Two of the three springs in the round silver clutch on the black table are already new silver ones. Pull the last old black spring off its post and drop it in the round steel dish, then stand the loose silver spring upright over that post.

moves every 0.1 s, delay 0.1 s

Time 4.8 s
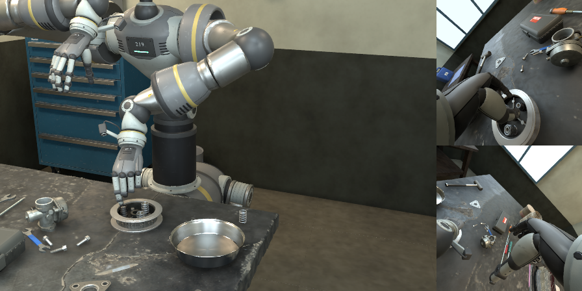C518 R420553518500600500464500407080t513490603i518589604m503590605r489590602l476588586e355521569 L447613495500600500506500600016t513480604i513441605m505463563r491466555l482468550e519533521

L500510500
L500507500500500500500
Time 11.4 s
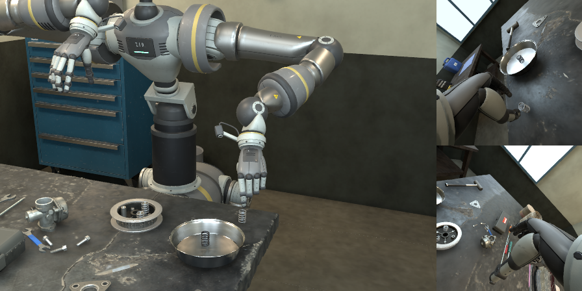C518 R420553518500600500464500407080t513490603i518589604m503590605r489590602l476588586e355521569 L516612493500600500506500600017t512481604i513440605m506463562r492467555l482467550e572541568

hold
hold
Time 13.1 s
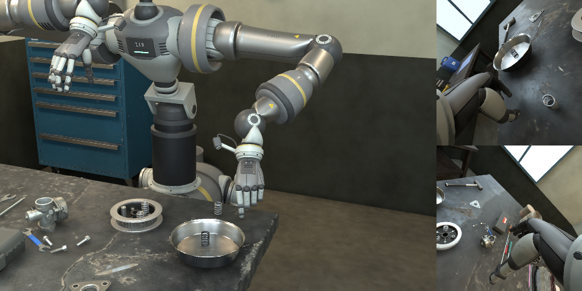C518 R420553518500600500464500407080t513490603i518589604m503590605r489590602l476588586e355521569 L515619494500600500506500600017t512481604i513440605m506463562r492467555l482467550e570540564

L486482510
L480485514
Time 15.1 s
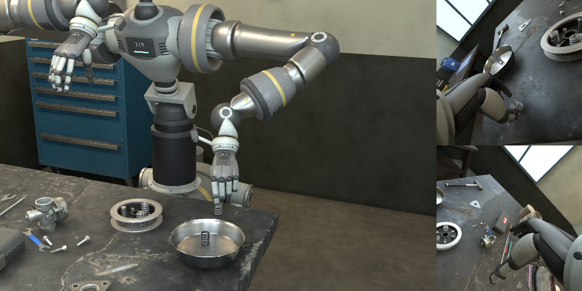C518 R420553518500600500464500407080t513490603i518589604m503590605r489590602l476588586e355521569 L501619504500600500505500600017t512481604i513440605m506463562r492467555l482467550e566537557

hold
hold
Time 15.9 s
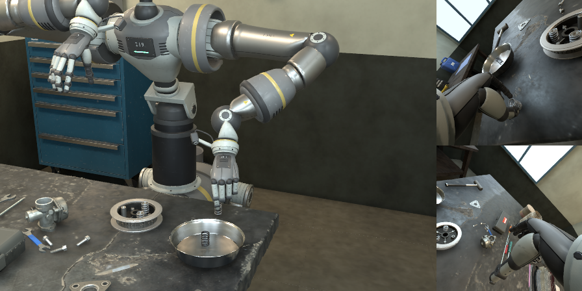C518 R420553518500600500464500407080t513490603i518589604m503590605r489590602l476588586e355521569 L501620504500600500506500600009t512475604i513445605m506463562r492467555l482467550e566537556

Lt501492497i501508497m500500497r500500498l500500498
Lt501490497i502509497
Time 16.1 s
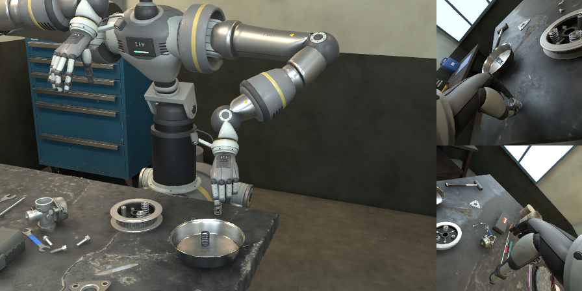C518 R420553518500600500464500407080t513490603i518589604m503590605r489590602l476588586e355521569 L501620504500600500506500600007t513474605i513447606m506463562r492467555l482467550e566537556

Li501509497m500500497r500500497
Lm500500497l501500498
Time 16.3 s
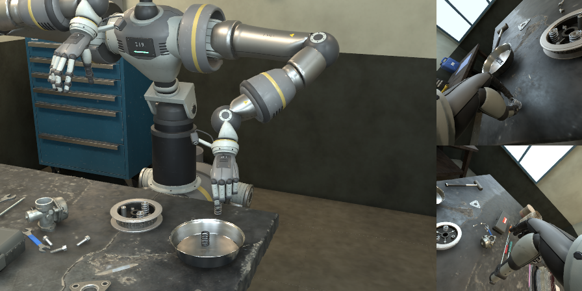C518 R420553518500600500464500407080t513490603i518589604m503590605r489590602l476588586e355521569 L501620504500600500506500600006t513474604i513448605m506463561r492467554l482467549e566537556

Lr500500498
Lt500490497m500500497r500500498l501500498
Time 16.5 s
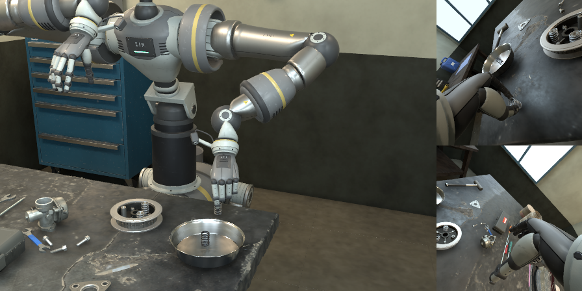C518 R420553518500600500464500407080t513490603i518589604m503590605r489590602l476588586e355521569 L501620504500600500506500600006t513473604i513448605m506463558r492467552l482467547e566537556

L500498500
L500494500m500500498r500500498l500500498
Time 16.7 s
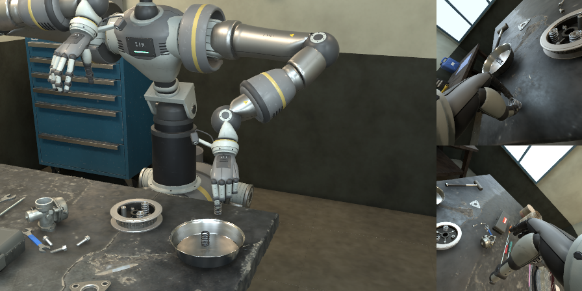C518 R420553518500600500464500407080t513490603i518589604m503590605r489590602l476588586e355521569 L501620504500600500506500600006t513473604i513448605m506463557r492467551l483467546e566537556

L500487500m500500498r500500498
L500478500
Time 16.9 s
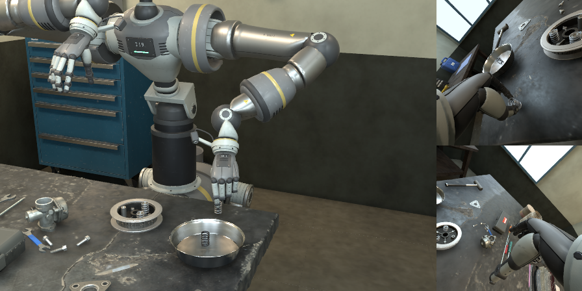C518 R420553518500600500464500407080t513490603i518589604m503590605r489590602l476588586e355521569 L501619504500600500505500600006t512473604i513448605m506463556r492467550l483467545e566537557

L495474499
L487475497500500499500m500499498r499499499l500499499
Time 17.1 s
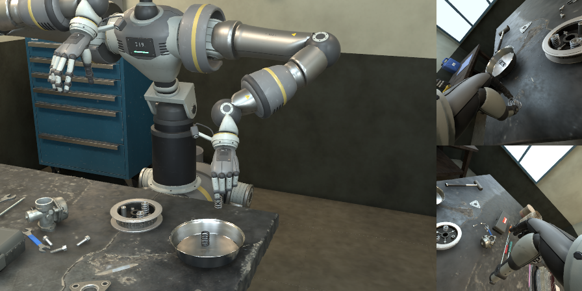C518 R420553518500600500464500407080t513490603i518589604m503590605r489590602l476588586e355521569 L501615504500600500505500600006t512473604i513448605m506463554r492467549l482467544e568538559

L476481495500500497500
L463489494500500495500
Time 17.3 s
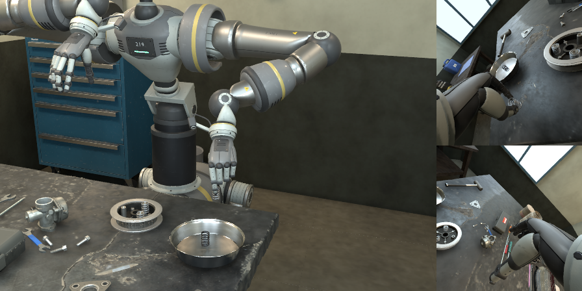C518 R420553518500600500464500407080t513490603i518589604m503590605r489590602l476588586e355521569 L499609503501600500505500600006t512473604i513448605m506463554r492467548l482466544e567536559

L454495492500500494500
L450498491500500494500e446480446
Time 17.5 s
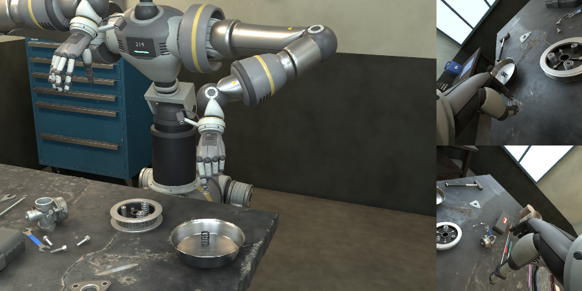C518 R420553518500600500464500407080t513490603i518589604m503590605r489590602l476588586e355521569 L494607502503600500505500600006t512473604i513448605m506462553r492466548l482466544e560531549

L449499492500500494500t501491497r500499499l500499499e441487452
L449500492500500494500e438490459
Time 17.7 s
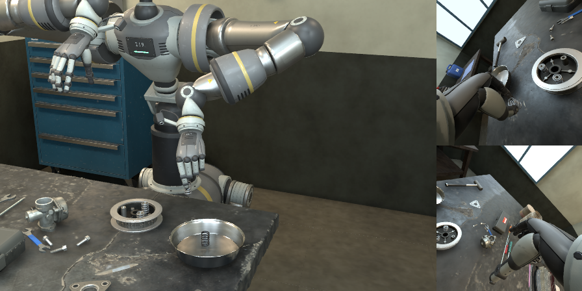C518 R420553518500600500464500407080t513490603i518589604m503590605r489590602l476588586e355521569 L483606501508600500506500600006t512473604i513448605m506462552r491466548l482466543e548527537

L449500491500500494500e438493467
L451500492500501494500
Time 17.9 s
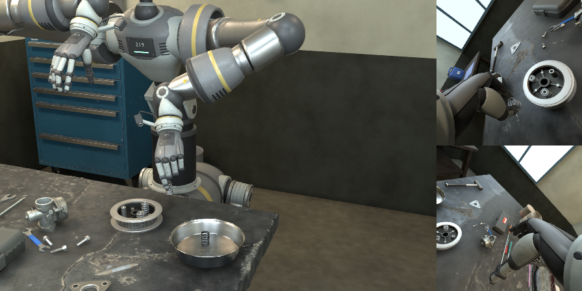C518 R420554518500600500464500407080t513490603i518589604m503590605r489590602l476588586e355521569 L469606499514599500505500600006t512473604i513448605m506462552r492465547l482465543e535524528

L457500494499501495500r500498500
L463500494499500496500
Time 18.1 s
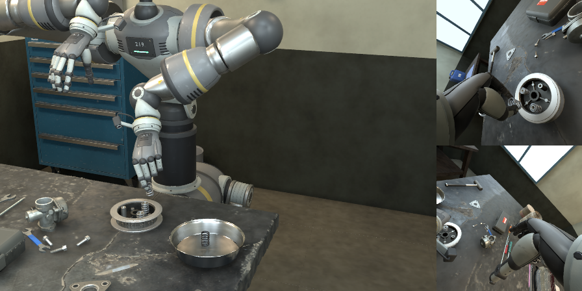C518 R420553518500600500464500407080t513490603i518589604m503590605r489590602l476588586e355521569 L458606497518598500506499600006t512473604i513448605m506462552r492465547l482465543e521523522

L472503495500500497500e468505492
L481506497500500498500e483515494
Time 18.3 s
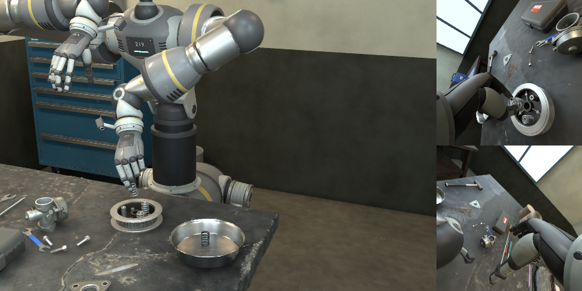C518 R420553518500600500464500407080t513490603i518589604m503590605r489590602l476588586e355521569 L452606496521598499506500600006t512473604i513448605m506462552r492464547l482465543e511523520

L490508499e494519496
L496507499e498514498
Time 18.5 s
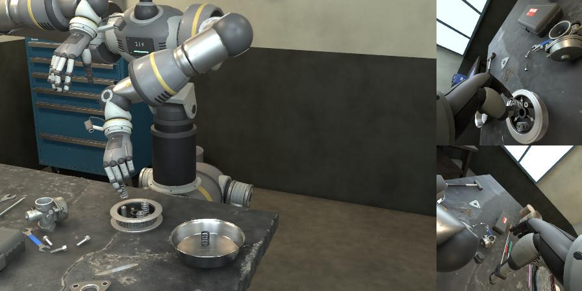C518 R420553518500600500464500407080t513490603i518589604m503590605r489590602l476588586e355521569 L446607495523597499506500600006t512473604i513448605m506462552r492463547l482465543e507526518

L499503499e500506500
Le500502500
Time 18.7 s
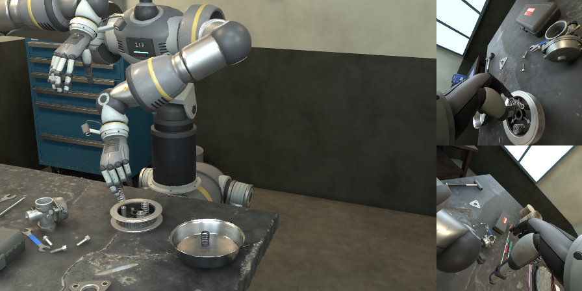C518 R420554518500600500464500407080t513490603i518589604m503590605r489590602l476588586e355521569 L445608495523597499506500600006t512473604i513448605m506462552r492463547l482465543e506529518

L500500500500500500500
L500501500
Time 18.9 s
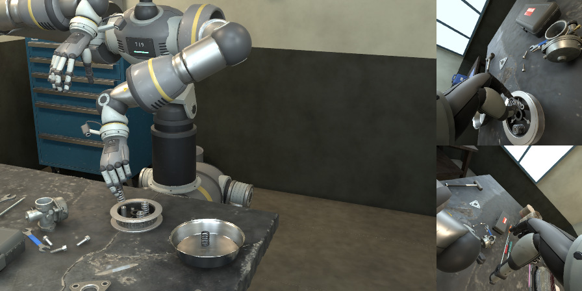C518 R420553518500600500464500407080t513490603i518589604m503590605r489590602l476588586e355521569 L444609495523597499506500600006t512473604i513448605m506462552r492463547l482465543e507529518

hold
hold
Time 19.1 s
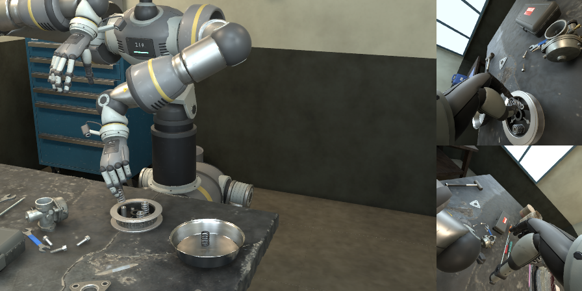C518 R420554518500600500464500407080t513490603i518589604m503590605r489590602l476588586e355521569 L444609495524597499506500600006t512473604i513448605m506462552r492463547l482465543e507530518

hold
hold
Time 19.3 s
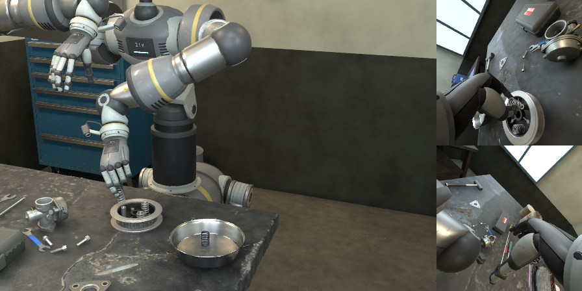C518 R420553518500600500464500407080t513490603i518589604m503590605r489590602l476588586e355521569 L445609495523597499506500600006t512473604i513448605m506462552r492463547l482465543e507529518

L501503500500500499500
L501505499
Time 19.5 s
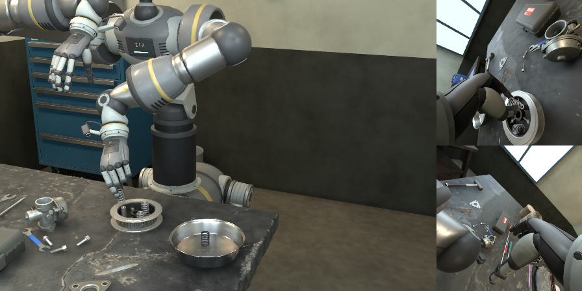C518 R420553518500600500464500407080t513490603i518589604m503590605r489590602l476588586e355521569 L445609495524597499506500600006t512473604i513448605m506462552r492463547l482465543e507529518

L501506499
L501506500
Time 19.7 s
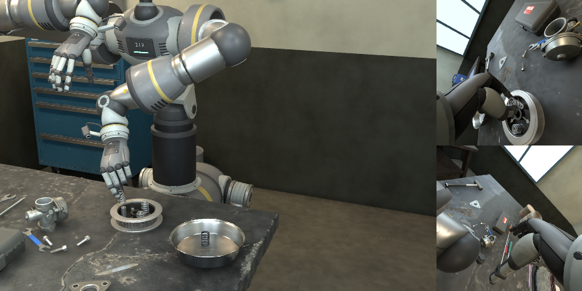C518 R420553518500600500464500407080t513490603i518589604m503590605r489590602l476588586e355521569 L445610495524597499506500600006t512473604i513448605m506462552r492463547l482465543e506530518

L500505500
L500504500e502506500
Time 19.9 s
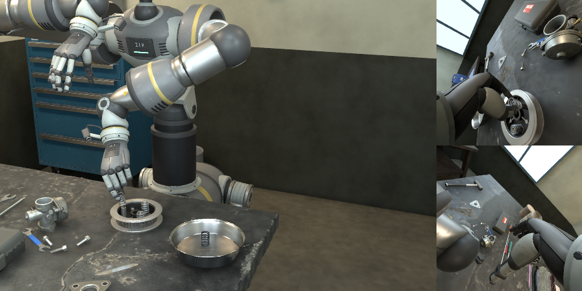C518 R420553518500600500464500407080t513490603i518589604m503590605r489590602l476588586e355521569 L445611495524597499506500600006t512473604i513448605m506462552r492463547l482465543e506531518

L501503500
L502503500
